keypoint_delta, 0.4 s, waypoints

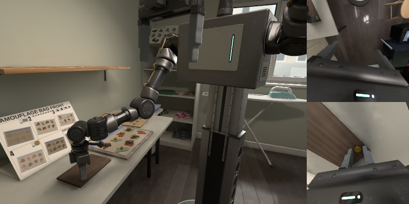R -304 489 626, 0 100 0, 59 0 -81, 30. L 23 -16 329, 0 100 0, 72 0 -70, 110. Base. Camera 524, 1 23 97, 100 -2 0

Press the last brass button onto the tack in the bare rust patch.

R500510500500500500500500500 L500500500
